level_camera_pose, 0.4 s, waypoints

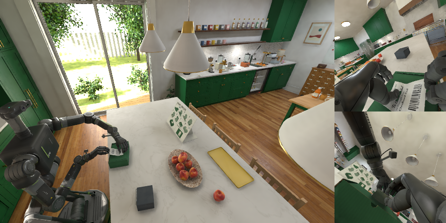R -531 926 851, 88 41 26, 37 -91 19, 13, tips 15 33 124, 22 61 125, 4 61 125, -12 62 122, -27 65 110. L -413 943 863, 20 87 -45, -76 43 49, 34, tips 21 -21 124, 21 -70 125, 4 -70 125, -12 -71 121, -27 -73 109. Base. Camera 1042, -1 53 85, 100 1 0
R367732463588541526537409519013t500500500i500500500m500500500r500500500l500500500 L397736466520587455424543549034t500500500i500500500m500500500r500500500l500500500 B500500500

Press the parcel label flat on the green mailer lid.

R368732463588541526537409519014t500499500m500500499 L397739466521587455425544550039t476506499
